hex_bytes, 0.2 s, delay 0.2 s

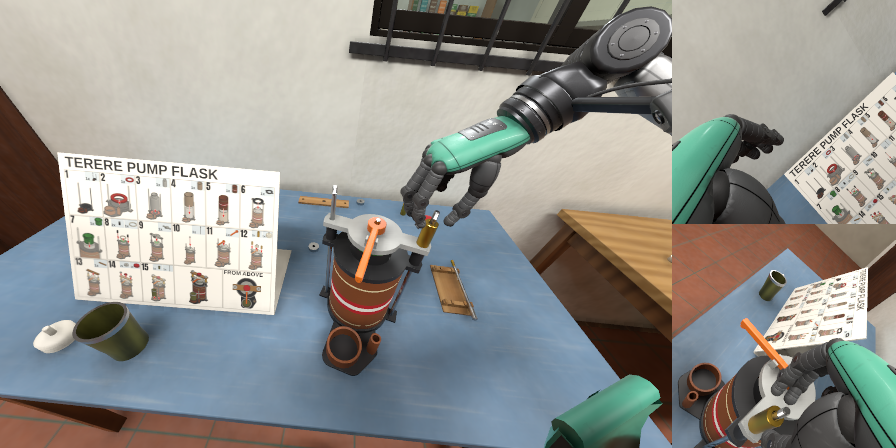R 157 188 253, -3 100 -3, -100 -3 -1, 31, tips 14 24 124, 24 70 126, 7 69 125, -10 41 64, -22 39 59. L -456 0 105, 10 93 35, -28 36 -89, 96, tips 15 12 123, 21 -106 124, 4 -106 125, -13 -107 122, -28 -104 102. Base. Head -19 27. Camera 472, 5 64 77, 100 -7 0

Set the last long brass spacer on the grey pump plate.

8018037D2800800800ADB8008008008008008008008008008007F2805800800800800800800800800800000800800800800800800800800800800800800800800800800800800800800
